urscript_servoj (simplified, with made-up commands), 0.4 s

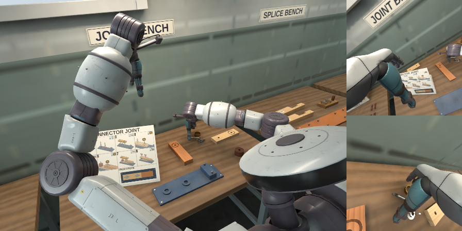R joints 121 31 -86 73 51 -86 83, 971 -218 914, -1 1 -100, 76 -65 -1, 85, tips 21 -14 152, 21 129 153, 9 54 93. L joints 143 35 -53 89 74 -115 45, 719 182 1407, 0 0 -100, -100 0 0, 119, tips 21 14 152, 30 -130 154, 6 -130 154. Torso joints 342. Base. Camera -76 387 1702, 80 -37 -48, -45 -89 -7
right: servoj([2.1036, 0.5398, -1.5081, 1.2696, 0.8890, -1.5093, 1.4461])
right: rq_move(73)
right: set_thumb([0.021, -0.014, 0.152])
right: set_index([0.021, 0.129, 0.153])
right: set_middle([0.009, 0.054, 0.093])
left: servoj([2.4885, 0.6193, -0.9290, 1.5511, 1.2899, -2.0106, 0.7896])
left: rq_move(0)
left: set_thumb([0.021, 0.014, 0.152])
left: set_index([0.030, -0.130, 0.154])
left: set_middle([0.006, -0.130, 0.154])
set_torso([0.342])
set_base([0.000, 0.000, 0.0000])

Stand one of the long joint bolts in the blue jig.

right: rq_move(122)
right: set_thumb([0.022, 0.003, 0.153])
right: set_index([0.022, 0.112, 0.154])
right: set_middle([0.009, 0.054, 0.092])
set_base([0.000, 0.000, -0.0001])
